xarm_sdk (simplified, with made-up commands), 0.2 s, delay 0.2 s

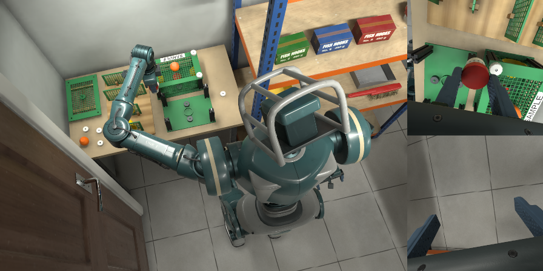R 56 -375 435, -29 -25 -92, -7 97 -24, 110. L 506 358 979, 0 1 -100, 100 -5 0, 39. Base. Camera -281 261 2205, 39 -4 -92, -22 -97 -5
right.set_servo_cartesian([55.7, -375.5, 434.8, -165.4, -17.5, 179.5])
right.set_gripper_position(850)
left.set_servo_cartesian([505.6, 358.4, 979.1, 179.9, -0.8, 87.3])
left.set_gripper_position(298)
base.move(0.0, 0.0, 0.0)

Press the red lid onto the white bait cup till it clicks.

left.set_servo_cartesian([452.1, 267.6, 960.6, 180.2, -0.3, 87.3])
left.set_gripper_position(182)
base.move(-0.1, -0.1, 0.0)
